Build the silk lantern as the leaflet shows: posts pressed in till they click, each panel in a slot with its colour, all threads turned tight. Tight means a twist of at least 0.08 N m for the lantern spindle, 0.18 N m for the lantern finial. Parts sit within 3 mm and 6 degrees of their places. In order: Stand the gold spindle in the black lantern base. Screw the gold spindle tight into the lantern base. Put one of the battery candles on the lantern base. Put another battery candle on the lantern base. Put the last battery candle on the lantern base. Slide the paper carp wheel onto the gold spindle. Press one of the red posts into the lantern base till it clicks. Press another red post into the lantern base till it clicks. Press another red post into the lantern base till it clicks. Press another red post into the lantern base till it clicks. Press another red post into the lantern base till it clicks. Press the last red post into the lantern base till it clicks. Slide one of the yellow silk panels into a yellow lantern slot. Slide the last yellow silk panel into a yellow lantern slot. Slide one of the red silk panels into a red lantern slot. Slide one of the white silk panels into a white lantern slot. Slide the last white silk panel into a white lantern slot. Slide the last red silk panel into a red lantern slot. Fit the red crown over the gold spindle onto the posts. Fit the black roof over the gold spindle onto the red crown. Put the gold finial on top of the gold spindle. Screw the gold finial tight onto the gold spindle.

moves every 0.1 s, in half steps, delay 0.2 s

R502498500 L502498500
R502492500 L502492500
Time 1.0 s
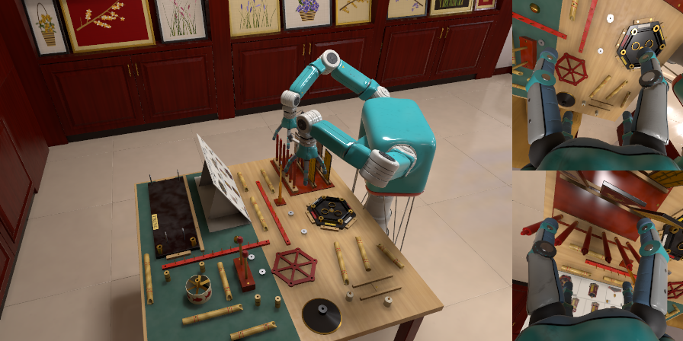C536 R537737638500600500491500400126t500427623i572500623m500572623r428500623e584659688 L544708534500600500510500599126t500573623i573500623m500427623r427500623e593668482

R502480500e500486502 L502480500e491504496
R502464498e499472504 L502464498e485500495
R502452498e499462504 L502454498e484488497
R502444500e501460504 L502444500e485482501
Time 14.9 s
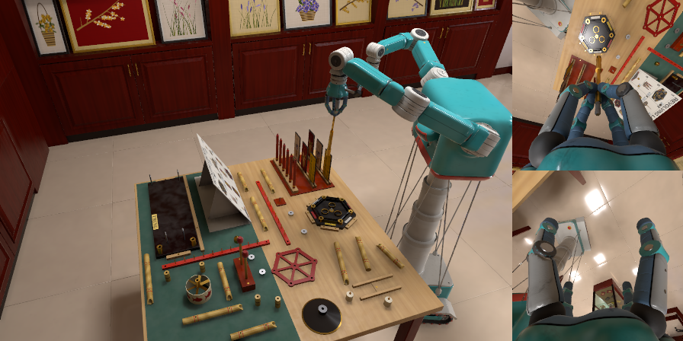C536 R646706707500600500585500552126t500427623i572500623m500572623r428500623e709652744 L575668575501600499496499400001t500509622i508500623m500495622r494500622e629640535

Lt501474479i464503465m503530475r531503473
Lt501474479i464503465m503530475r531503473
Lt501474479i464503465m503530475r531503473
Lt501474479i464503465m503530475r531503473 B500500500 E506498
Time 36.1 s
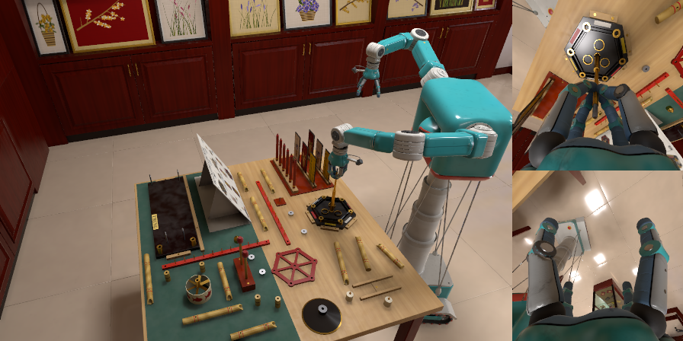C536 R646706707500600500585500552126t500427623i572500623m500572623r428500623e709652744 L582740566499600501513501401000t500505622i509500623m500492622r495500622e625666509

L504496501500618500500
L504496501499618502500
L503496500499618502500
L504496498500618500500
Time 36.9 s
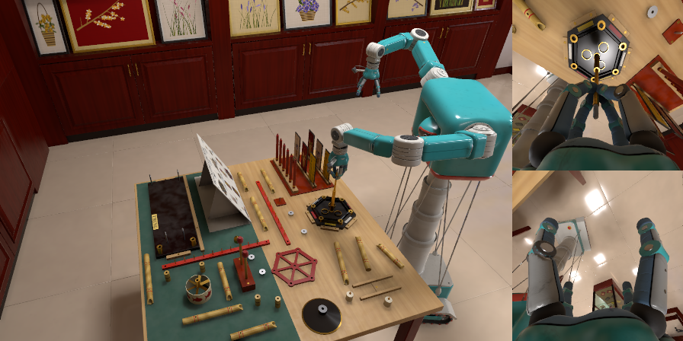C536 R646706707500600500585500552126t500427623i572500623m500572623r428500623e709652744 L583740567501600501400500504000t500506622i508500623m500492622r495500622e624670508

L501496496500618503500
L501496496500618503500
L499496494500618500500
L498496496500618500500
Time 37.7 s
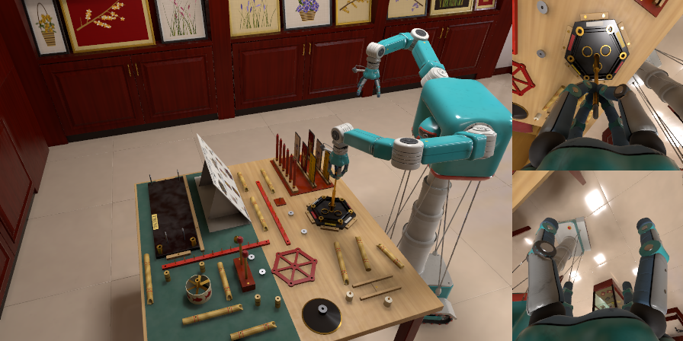C536 R646706707500600500585500552126t500427623i572500623m500572623r428500623e709652744 L583740567500600500524500597000t500506622i509500623m500492622r495500622e624673507

L496496499500618500500t501474479m501537465
L497496500502618501500t501474479m501536465
L497496500502618501500t501474478m501536465e500498500
L497496500500618503500t501474479m502536465
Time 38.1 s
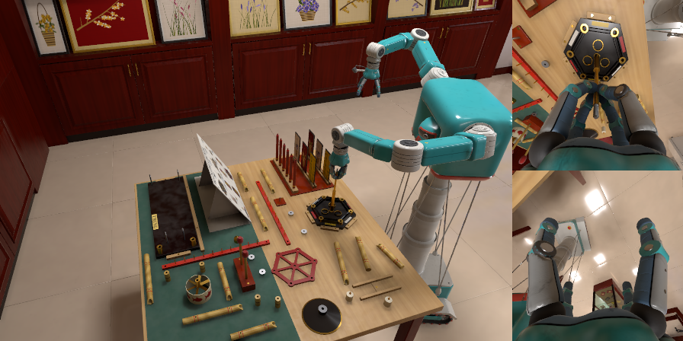C536 R646706707500600500585500552126t500427623i572500623m500572623r428500623e709652744 L583740566501600500590499544000t500506622i509500623m500492622r495500622e624675507

L498496503499618502500t501474479m502537465
L498496503500618500500t501474479m502537465
L499496502500604500500t501482488i471500478m501527480r526500480
L500496503502558501500t500495497i492500496m500507496r507500496
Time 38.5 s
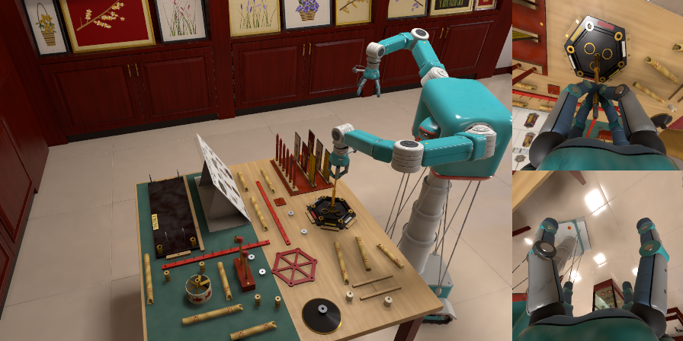C536 R646706707500600500585500552126t500427623i572500623m500572623r428500623e709652744 L583740566500600500591500459000t500506622i509500623m500492622r495500622e624675507

Lt500501500i501500500m500499500r499500500
L500498503500498500500t500502500i502500500m500498500r498500500
L500500503500480500500t500503499i503500499m500497499r497500499
L502500501500438500500t500505499i504500499m500495499r494500499
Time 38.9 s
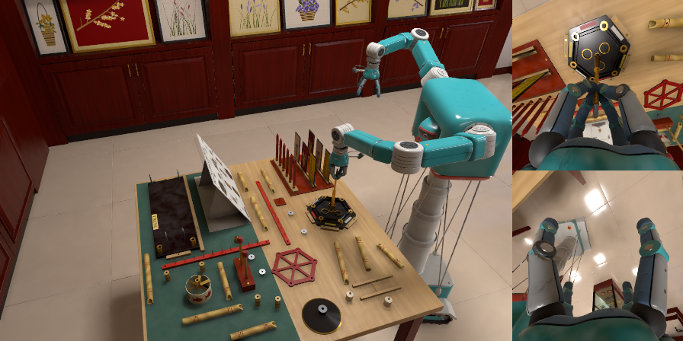C536 R646706707500600500585500552126t500427623i572500623m500572623r428500623e709652744 L583740566500600501570501429004t500508623i511500624m500490623r493500623e624675506

L502498501500400500500t500505500m500495501r493500500
L502496501500384500500t500504501m500497501r495500501
L503496500500382500500e499488504
Re500500500 L501498498500382500500
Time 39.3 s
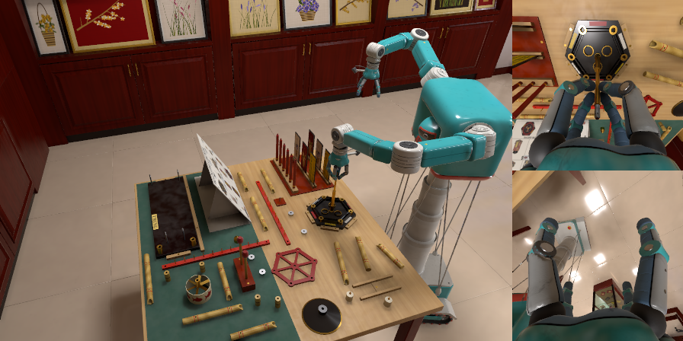C536 R646706707500600500585500552126t500427623i572500623m500572623r428500623e709652744 L583740566500600501597500474014t500513622i514500623m500486623r487500622e624675507

L501496498500382500500
L501496498500382500500
L503500500500382500500
L502498501500382500500
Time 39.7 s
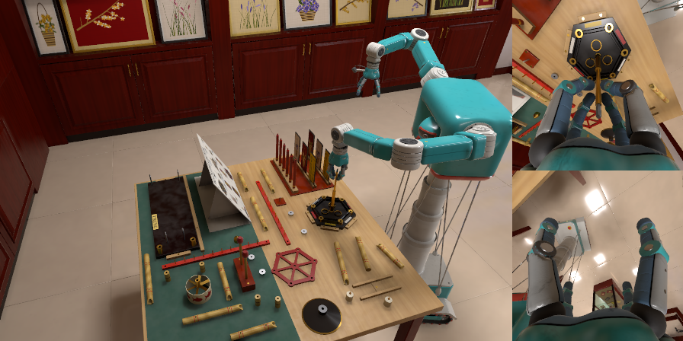C536 R646706707500600500585500552126t500427623i572500623m500572623r428500623e709652744 L583740566500600500581500558015t500514623i515500623m500486623r486500623e624672507

L502496501500382500500
L501496498500382500500
L501496498502382501500
L501498498502382501500
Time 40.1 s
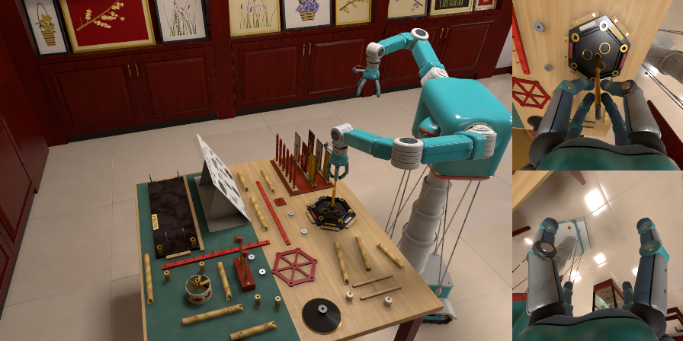C536 R646706707500600500585500552126t500427623i572500623m500572623r428500623e709652744 L583740566501600500507500600015t500514623i515500623m500486623r486500623e624672508

L502498501500384500500
L502498501498384499500
L502496501500382500500
L501496498500382500500
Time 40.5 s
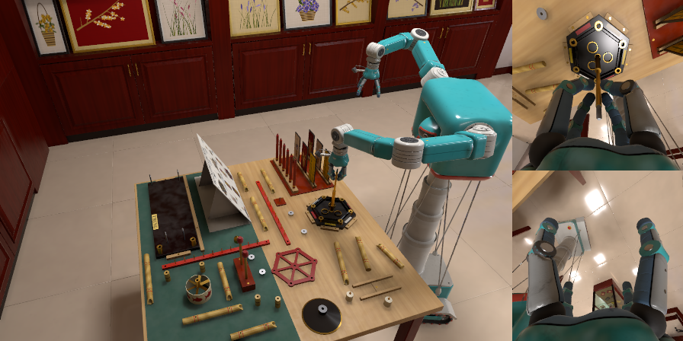C536 R646706707500600500585500552126t500427623i572500623m500572623r428500623e709652744 L583740566500600501428500569015t500514623i515500623m500486623r486500623e624671508

L501498498500382500500
L503498500500382500500
L502498501500382500500
L502496501500382500500e502488501
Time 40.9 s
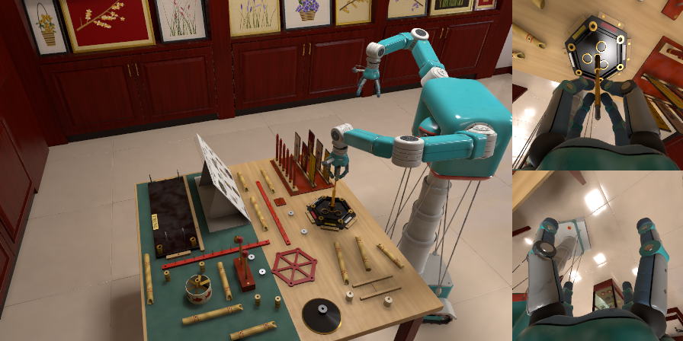C536 R646706707500600500585500552126t500427623i572500623m500572623r428500623e709652744 L583740566500600501400500499015t500514623i515500623m500486623r486500623e624670508

L503496500500382500500
L503496500500382500500
L501498498501382498500t500495500i496500500m500504500r505500500
L500498500501382498500
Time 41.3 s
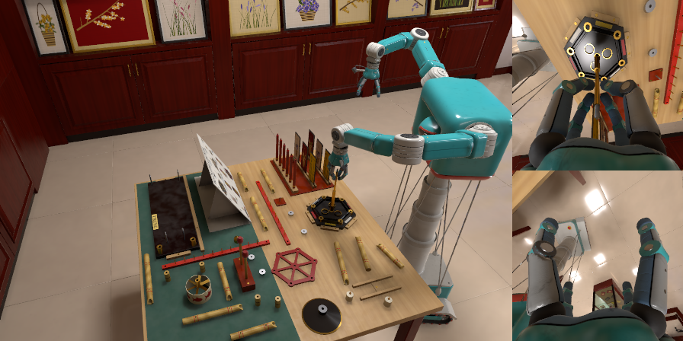C536 R646706707500600500585500552126t500427623i572500623m500572623r428500623e709651744 L583740566500600501446500416015t500514623i515500623m500486623r486500623e624668508

L500498500500396500500t500495500i495500500m500505500r505500500e501488506
L502496501500436500500t500495500i495500500m500505500r506500500
L503496500500474500500t500495500i495500500m500505500r505500500
Lt500500499i500500499m500505500r506500500
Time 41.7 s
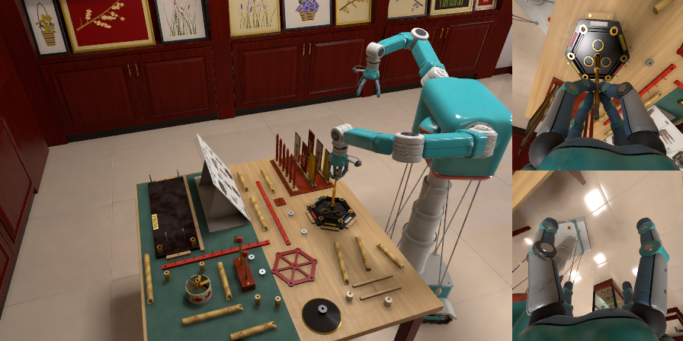C536 R646706707500600500585500552126t500427623i572500623m500572623r428500623e709652744 L583740566500600501522501402006t500509623i511500623m500490623r490500623e624666509

Lt500491495i488500493m500512493r512500493
Lt500480486i473500480m500527479r527500479
Lt500474481i466500471m500534469r533500468
L503496500500514500500t500479485i470500477m500528476r528500476
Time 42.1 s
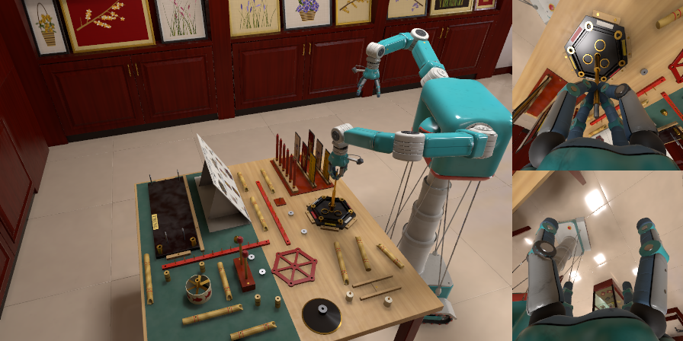C536 R646706707500600500585500552126t500427623i572500623m500572623r428500623e709652744 L583740566500600501528501404002t500508623i510500623m500492624r494500624e625666509

L504496501500558500500i469500476m500529476
L504496501500600500500t500477482i466500471m500532470r530500472
L504496501500618500500t500475480i464500467m500535466r533500468
L504496501500620503500t500474478i463500464m500537463r535500465
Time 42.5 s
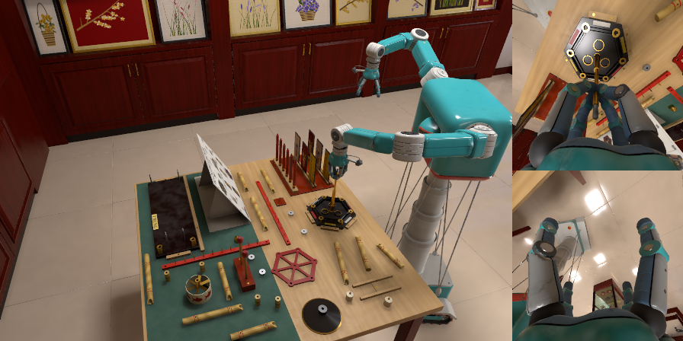C536 R646706707500600500585500552126t500427623i572500623m500572623r428500623e709652744 L582740566500600501499501400000t500506623i509500623m500492623r495500623e624667509

L503496500500620503500
L504496498500620500500
L504496498500620500500m501537463
L504496498499620502500e499500502
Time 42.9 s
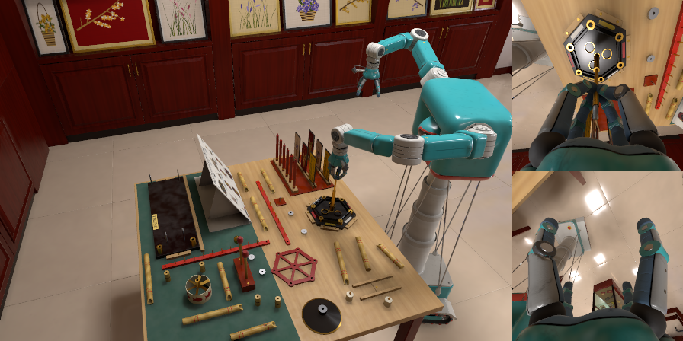C536 R646706707500600500585500552126t500427623i572500623m500572623r428500623e709652744 L582740567500600501422501437000t500506622i509500622m500492623r495500622e624670508

L502496497499620502500
L502496497499620502500
L501496496499620502500
L501496496500620500500
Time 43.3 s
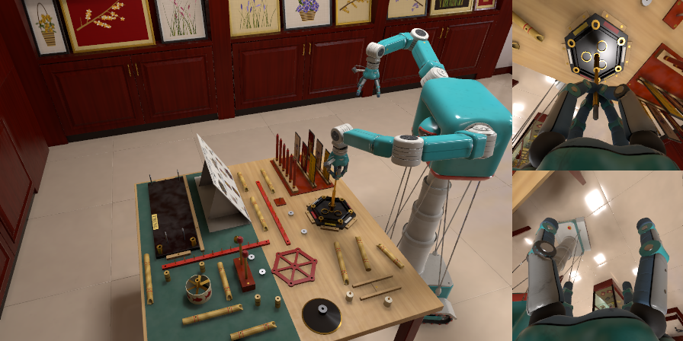C536 R646706708500600500585500552126t500427623i572500623m500572623r428500623e709652744 L583740567501600501402500521000t500506622i509500622m500492623r495500622e624671508

L499496494500620500500
L499496494500620503500
L498496496500620503500t501474479m501537463
L498496496500620500500t501474479m501537462
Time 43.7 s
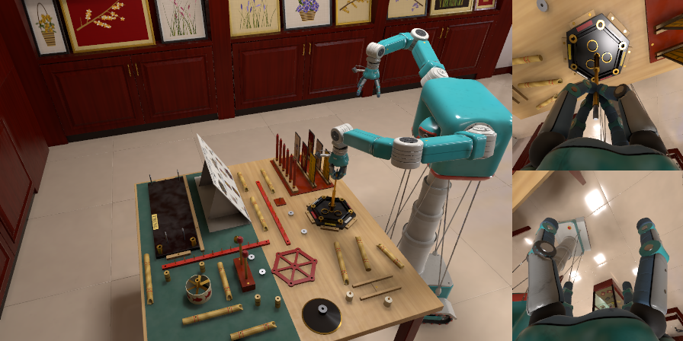C536 R646706707500600500585500552126t500427623i572500623m500572623r428500623e709652744 L583740567501600501455500589000t500506622i509500622m500492623r495500622e624672507

L497496498500620500500t501474479m501537462
L497496498500620503500t501474479m501537462
L497496498500620503500t501475479m501537463e500496500
L496496499502620501500t501474479m502537462
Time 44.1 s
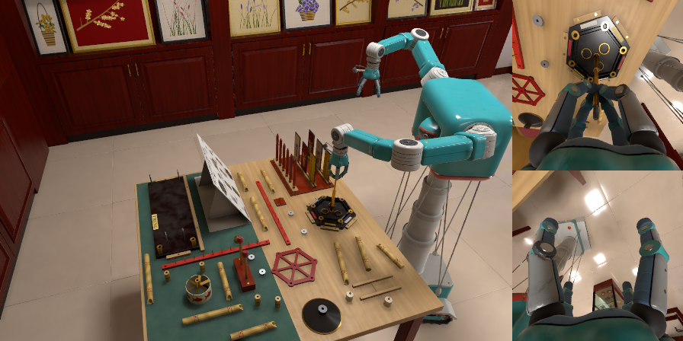C536 R646706707500600500585500552126t500427623i572500623m500572623r428500623e709652744 L583740566501600500531499595000t500506622i509500622m500492623r495500622e624674507

L497496500500620500500t501475479m502537462
L497496500500620500500t501474479m502537462
L498496503502620501500t501475479i463499464m502537462r534499465
L498496503502620501500t501475479i463499464m502537462r534499465
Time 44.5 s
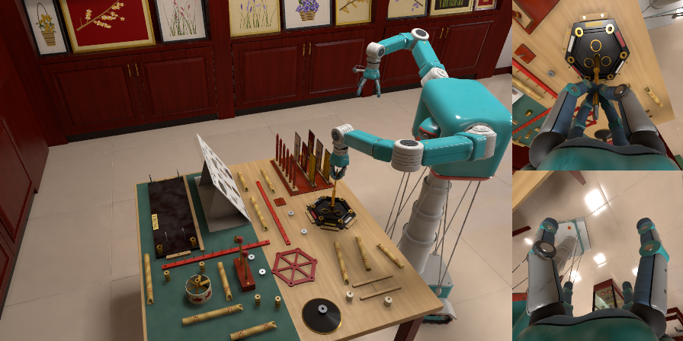C536 R646706707500600500585500552126t500427623i572500623m500572623r428500623e709652744 L583740566501600500597499525000t500506622i509500622m500493623r495500622e624674507

L499496502500622503500t501475479i463499464m502537462r534499465
L500496503499606502500t501482488i472499479m502528478r525499480
L500496503500558500500t500496497i492500496m501508496r507500496
Lt500501500i501500500m500499500r499500500
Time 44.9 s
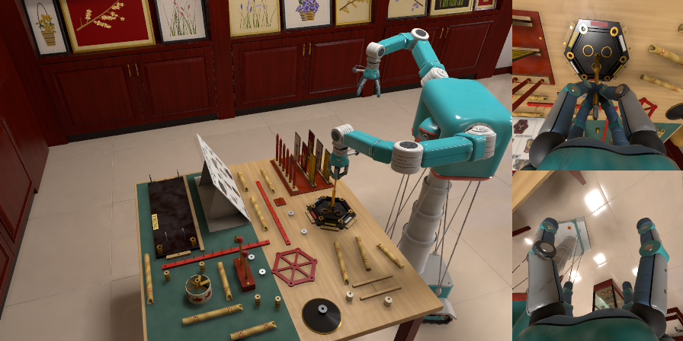C536 R646706707500600500585500552126t500427623i572500623m500572623r428500623e709652744 L583740566500600500581501441000t500506622i509500622m500493623r495500622e624676506

L503496502500498500500t500502500i502500500m500498500r498500500
L502496501500482500500t500502499i503500499m500497499r497500499
L502496501500440500500t500504499i504500499m500496499r494500499
L502496501500400500500t500505500i505500500m500495500r493500500
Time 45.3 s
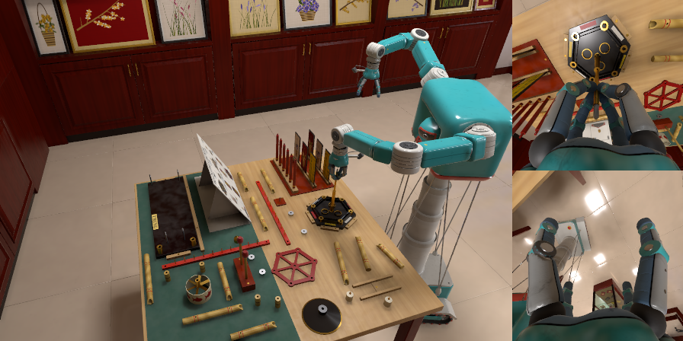C536 R646706707500600500585500552126t500427623i572500623m500572623r428500623e709652744 L583740566500600500572500431006t500509623i511500623m500490623r492500623e624676507

L503496500500384500500t500505501i502500501m500496501r495500501e499492502
Re500498500 L501498498500382500500t500503501
L500498500500382500500t500501500e500490503
L501500498500382500500
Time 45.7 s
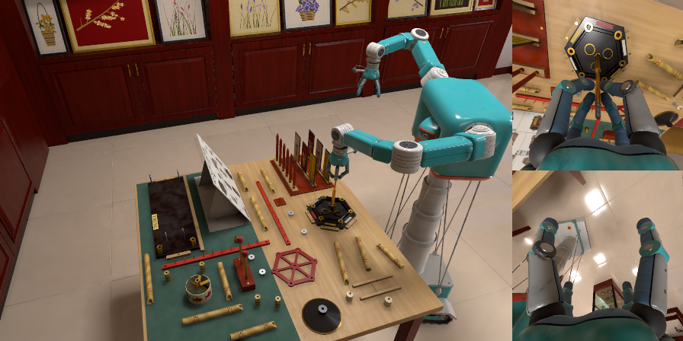C536 R646706707500600500585500552126t500427623i572500623m500572623r428500623e709651744 L583740566500600500600500496015t500514623i515500623m500486623r486500623e624675507

L500492500500382500500
L503498500500382500500
L501498498500382500500
L501498498500382500500
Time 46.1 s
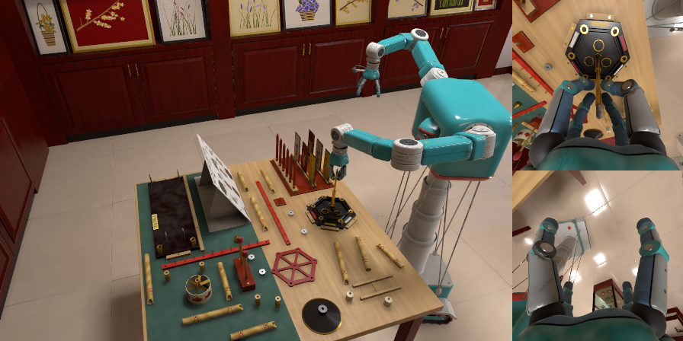C536 R646706707500600500585500552126t500427623i572500623m500572623r428500623e709652744 L583740566501600500574499567016t500515623i515500623m500485623r485500623e624673507

L501496498500382500500
L503496500500384500500
L502498501500384500500
L502498501500382500500
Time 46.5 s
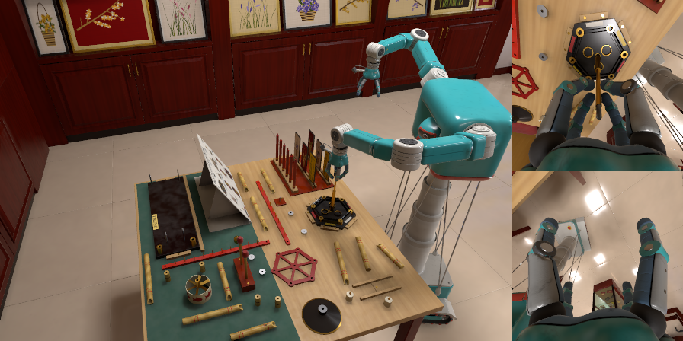C536 R646706707500600500585500552126t500427623i572500623m500572623r428500623e709652744 L583740566501600501485500599016t500515623i515500623m500485623r485500623e624672507

L502496501500382500500
L503496500500382500500e500486503
L503498500500382500500
L501498498500382500500
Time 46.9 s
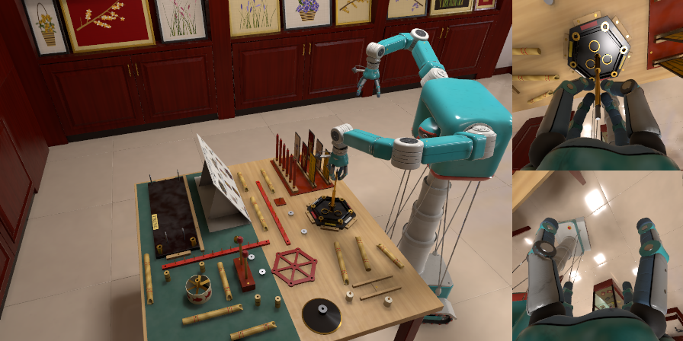C536 R646706707500600500585500552126t500427623i572500623m500572623r428500623e709652744 L583740566501600501414500552016t500515623i515500623m500485623r485500623e624671508

L500496500500382500500
L500496500500382500500
L503498500500382500500
L503498500500382500500
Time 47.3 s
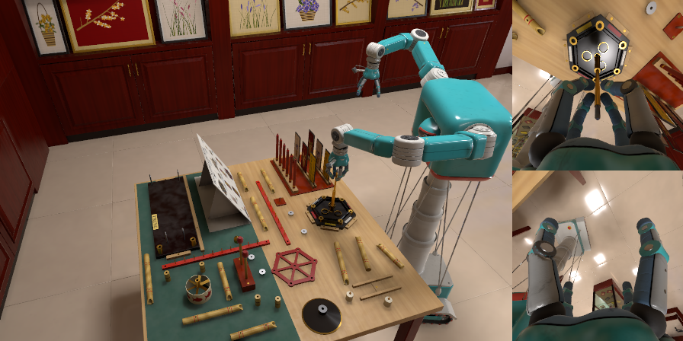C536 R646706707500600500585500552126t500427623i572500623m500572623r428500623e709652744 L583740566500600501406500467016t500515623i515500623m500485623r485500623e624669508

L502498501500382500500
L502498501501382498500t500496500i495500500m500505500r505500500
L503496500501382498500
L501496498500396500500t500496501i495500500m500506500r506500500
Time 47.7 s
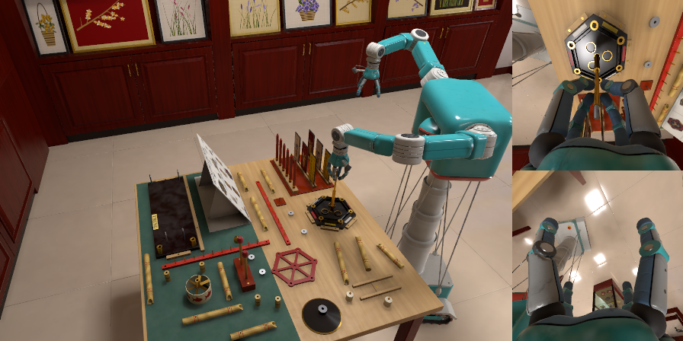C536 R646706707500600500585500552126t500427623i572500623m500572623r428500623e709652744 L583740566500600501466501406016t500515623i515500623m500485623r485500623e625668508

L501498498500436500500t500496501i494500500m500506500r506500500
L502498501500474500500t500495500i494500500m500506500r506500500
Lt500494499i500500499m500501499r501500499
Lt500496498i494500497m500507497r506500497
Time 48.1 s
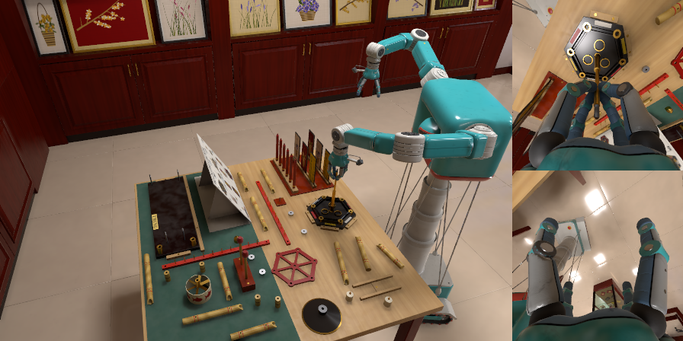C536 R646706707500600500585500552126t500427623i572500623m500572623r428500623e709652744 L583740566500600501527501404006t500510624i510500624m500490624r491500624e625667509

Lt500485490i477500484m500523484r523500484
Lt500476481i465500470m500536469r535500470
L500496500500514500500t500472476i461500461m500540460r538500461
L502496501500558500500r537500462e500498500
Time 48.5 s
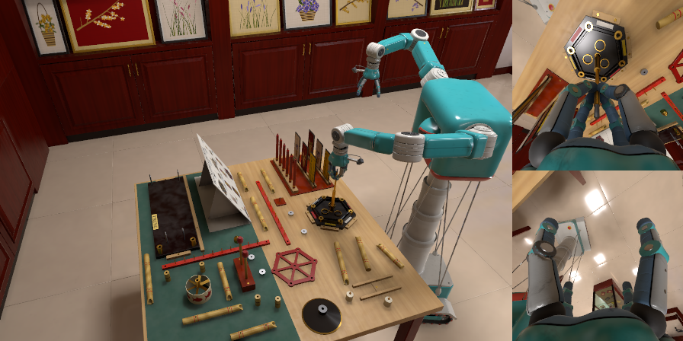C536 R646706707500600500585500552126t500427623i572500623m500572623r428500623e709652744 L583740566500600501528501404002t500507623i508500623m500492624r493500623e625667509

L502496501500600500500t500475478r536500463
L502496501500618500500t500475479r536500464
L503496500499620502500
L503496500500618503500
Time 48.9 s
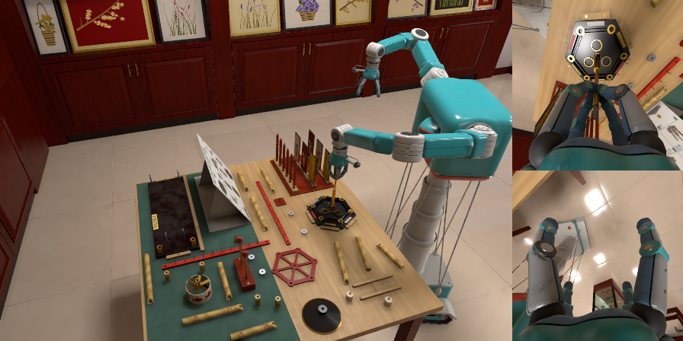C536 R646706707500600500585500552126t500427623i572500623m500572623r428500623e709652744 L582740566500600501477501403000t500506622i508500623m500492624r494500622e624668509

L503496500500618500500
L503496500500620500500
L504496498499620502500
L502496497499620502500
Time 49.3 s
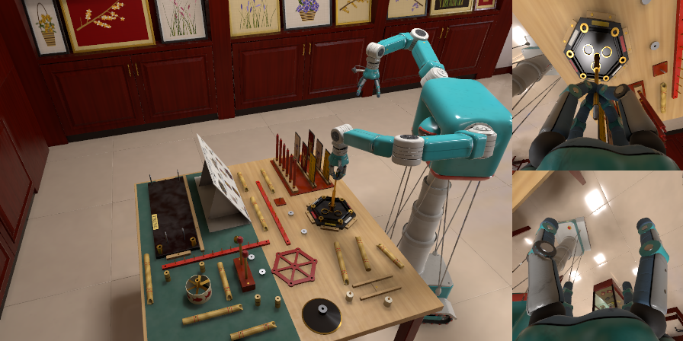C536 R646706707500600500585500552126t500427623i572500623m500572623r428500623e709652744 L582740567501600501410501457000t500506622i508500623m500492624r494500623e624670508

L502496497499620502500
L502496497502618501500e500498500
L501496496500618500500
L501496496499620502500
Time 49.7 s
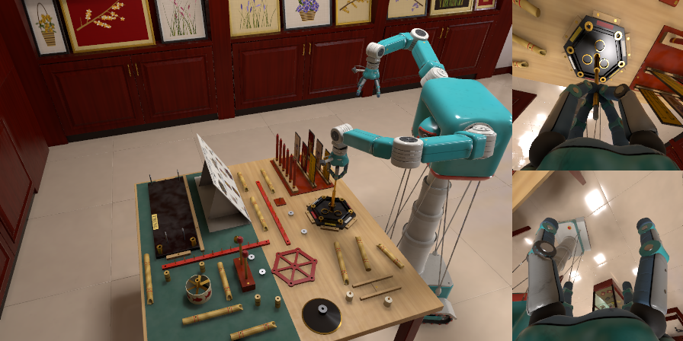C536 R646706707500600500585500552126t500427623i572500623m500572623r428500623e709652744 L583740567500600501410500543000t500506622i508500623m500492624r494500623e624671508

L501496496500620503500
L500496497502618501500
L498496496500618500500i461499460m501539460r536499464
L498496496499620502500i461499460m501539460r536499464
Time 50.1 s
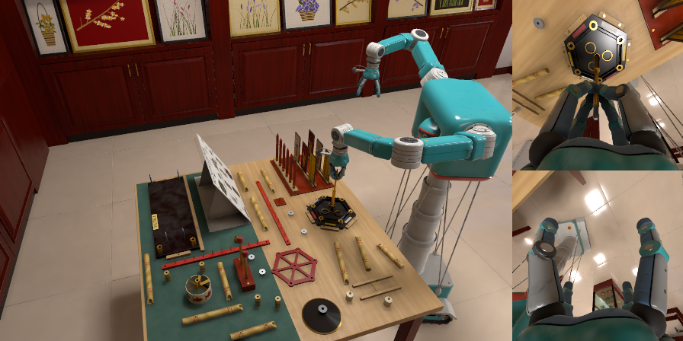C536 R646706707500600500585500552126t500427623i572500623m500572623r428500623e709652744 L583740567500600501477499597000t500506622i508500623m500492624r494500623e624673507

L497496498500620503500i461499461m501539459r536499464
L497496498500618500500t501475480i461499461m501539460r536499464
L497496498500618500500i461499460m501539460r536499464
L497496500500620500500i461499461m501539460r536498464e501500498
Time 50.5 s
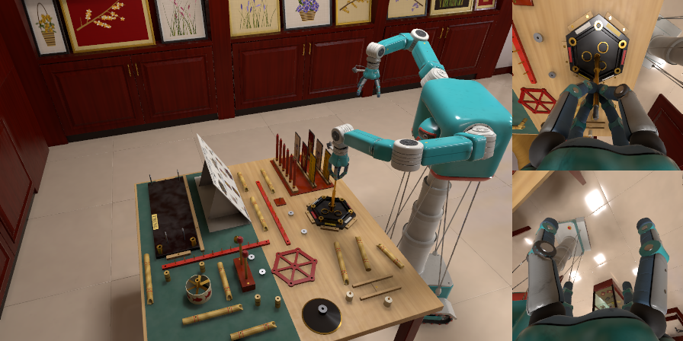C536 R646706707500600500585500552126t500427623i572500623m500572623r428500623e709653744 L583740566500600500561500579000t500506622i508500623m500492623r494500623e624674507

L497496500502620501500t501475479i461498461m501539460r536498464
L497496500502618501500t501475479i461498461m501539460r536498464
L499496502502618501500t501475479i461498461m501539460r536498464
L499496502499620502500t501475480i461498461m501539460r536498465
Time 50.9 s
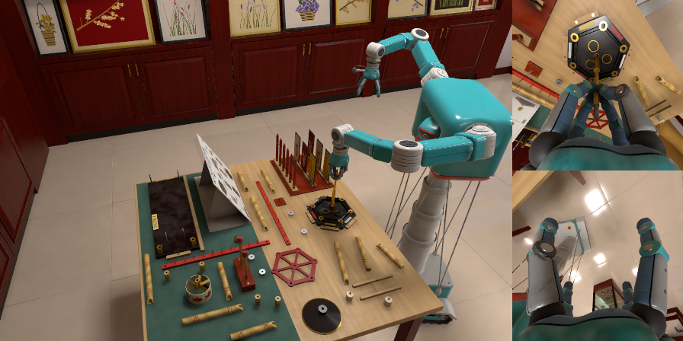C536 R646706707500600500585500552126t500427623i572500623m500572623r428500623e709652744 L583740566500600501600500502000t500506622i508500623m500492623r494500623e624675507

L499496502499606502500t501483488i471498478m501529477r526498480
L500496503500558500500t500496498i492500496m500508496r507500496
Lt500501500i501500500m500499500r499500500
L500496503500498500500t500502500i502500500m500498500r498500500
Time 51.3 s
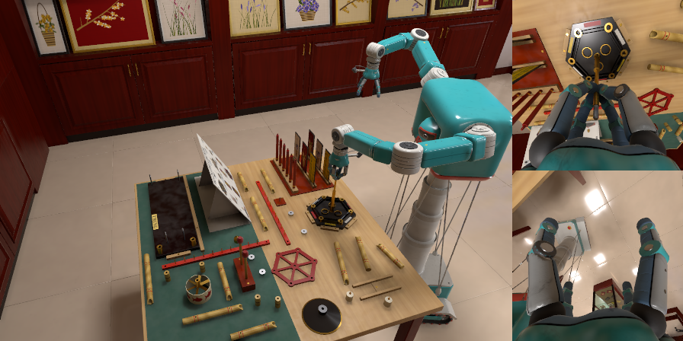C536 R646706707500600500585500552126t500427623i572500623m500572623r428500623e709652744 L583740566500600500575501434000t500506622i508500623m500492623r494500623e624676506

L502496501500482500500t500503499i503500499m500497499r498500499
L502498501500444500500t500504499i504500499m500495499r495500499
L502498501500408500500t500505500i504500500r494500500e499488504
L501496498500394500500i503500500
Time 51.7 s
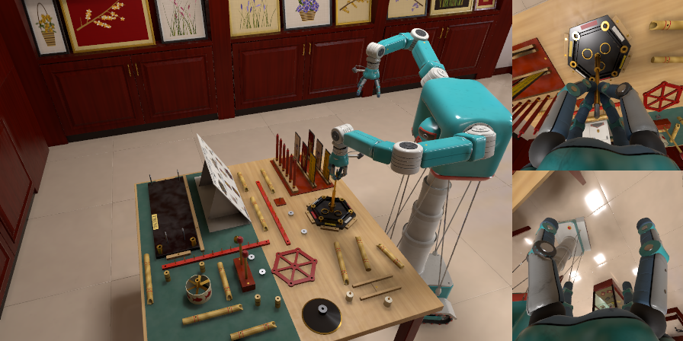C536 R646706707500600500585500552126t500427623i572500623m500572623r428500623e709652744 L583740566500600501574500433007t500510623i511500624m500490624r491500623e624676507

L501496498500392500500
L501498498500392500500r499500500
L502498501500392500500
L502496501500392500500
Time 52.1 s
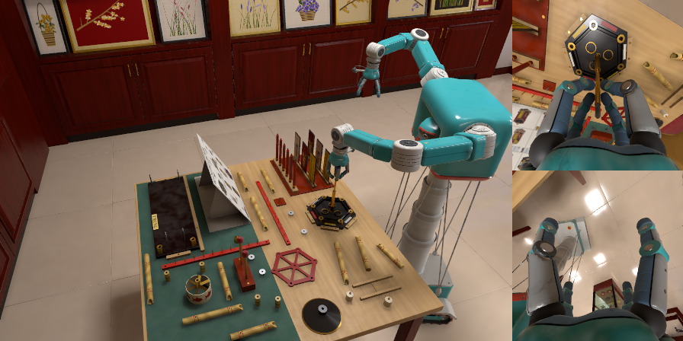C536 R646706707500600500585500552126t500427623i572500623m500572623r428500623e709652744 L583740566500600500599500510016t500515623i515500623m500485623r485500623e624674507

L503496500500392500500
L501498498500392500500
L501498498500392500500
L501498498500392500500
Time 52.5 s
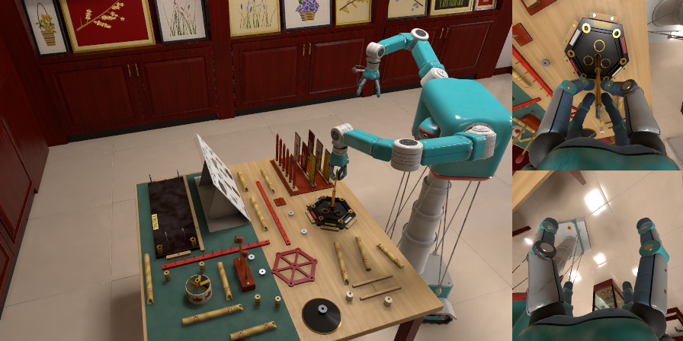C536 R646706707500600500585500552126t500427623i572500623m500572623r428500623e709652744 L583740566500600500569500572016t500515623i515500623m500485623r486500623e624674507

L503498500500392500500
L503498500500392500500
L500496500500392500500
L500496500500392500500e502486501
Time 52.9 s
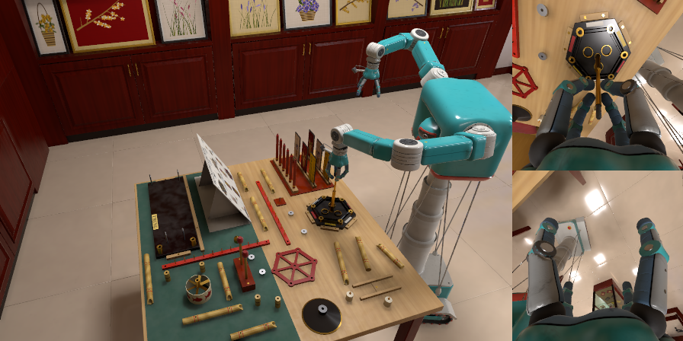C536 R646706707500600500585500552126t500427623i572500623m500572623r428500623e709652744 L583740566501600500485500599016t500515623i515500623m500485623r486500623e624673507

L502498501500392500500t500495500i495500500m500505500r505500500
L503496500500392500500
L503498500500404500500t500495500i495500500m500505500r505500500
L501498498500440500500t500495500i495500500m500505500r505500500
